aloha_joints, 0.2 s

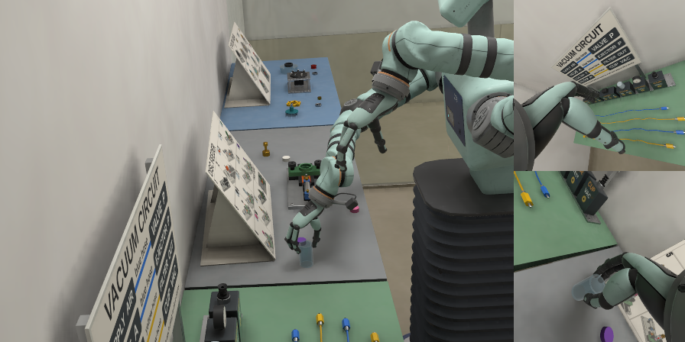R joints 81 -1 -73 63 58 -78 87, 500 196 54, 0 0 -100, 92 39 0, 32, tips 13 17 104, 20 61 105, 5 61 105. L joints 39 133 -20 98 -97 84 -163, 400 521 441, 0 0 -100, -82 -57 0, 81, tips 13 10 103, 18 -89 104, 3 -90 105. Torso joints 242. Base. Camera 530 1565 922, 5 -90 -43, -100 -2 -7
[0.673, 2.313, -0.343, 1.706, -1.699, 1.470, -2.849, 1.00, 0.013, 0.010, 0.103, 0.018, -0.089, 0.104, 0.003, -0.090, 0.105, 1.414, -0.023, -1.278, 1.103, 1.016, -1.370, 1.524, 0.39, 0.013, 0.017, 0.104, 0.020, 0.061, 0.105, 0.005, 0.061, 0.105, 0.242, 0.000, 0.000, 0.000]

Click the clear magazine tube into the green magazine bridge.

[0.673, 2.313, -0.342, 1.706, -1.699, 1.470, -2.849, 1.00, 0.013, 0.010, 0.103, 0.018, -0.089, 0.104, 0.003, -0.090, 0.105, 1.414, -0.022, -1.277, 1.104, 1.016, -1.371, 1.523, 0.32, 0.013, 0.018, 0.104, 0.020, 0.059, 0.105, 0.005, 0.055, 0.105, 0.242, 0.000, 0.000, 0.000]
